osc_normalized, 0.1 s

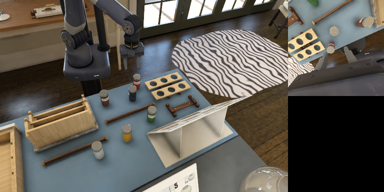R 327 288 214, 0 -1 -100, 9 -100 1, 54. Base. Camera 1051 166 820, -63 18 -75, 21 98 5

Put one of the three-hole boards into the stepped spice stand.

[-0.041, 0.140, -0.079, 0.000, 0.000, 0.030, 0.03, 0.000, 0.000, 0.000]
